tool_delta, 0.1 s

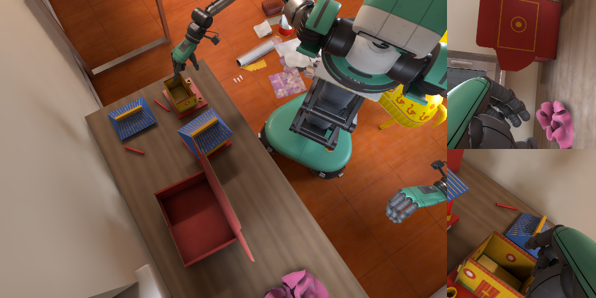R -151 986 684, -3 97 -22, -76 -17 -63, 71, tips 16 -11 123, 15 105 124, 6 44 79, -10 40 68, -22 39 65. L 536 902 112, -32 71 -63, 95 23 -22, 21, tips 15 -29 124, 21 -65 126, 4 -65 125, -13 -65 122, -28 -67 109. Base. Camera 1135, 0 94 34, 100 0 0

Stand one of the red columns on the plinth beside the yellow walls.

R500500500500500500501t500499500i500500500m500500495r499500499l501500496 L500500500500500500499t500500500r500500500l500500500 B500500500
